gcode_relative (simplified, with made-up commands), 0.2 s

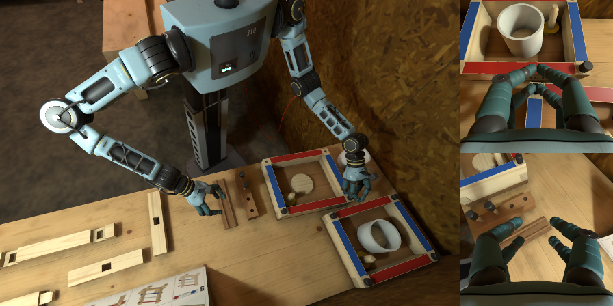R 381 -262 149, 53 47 -71, 65 -76 -1, 41, tips 18 -29 131, 19 28 131, -19 29 131, -19 -29 132. L 665 208 122, 68 -24 -69, -34 -94 -1, 0, tips 19 7 131, 19 -6 131, -19 -8 130, -19 5 130. Base. Camera 572 -379 906, -39 32 -86, 58 81 4

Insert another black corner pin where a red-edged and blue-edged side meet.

T1 G91 G1 X0.9 Y0.4 Z-0.3 A0.0 B0.0 C0.0 S40.5
T2 G91 G1 X-11.7 Y-11.7 Z12.4 A0.0 B0.4 C-0.9 S0.0
T2 M100 (thumb) 0.0 2.9 0.4
T2 M100 (index) 0.0 -3.0 0.4
T2 M100 (middle) 0.0 -2.9 0.8
T2 M100 (ring) 0.0 3.0 0.5
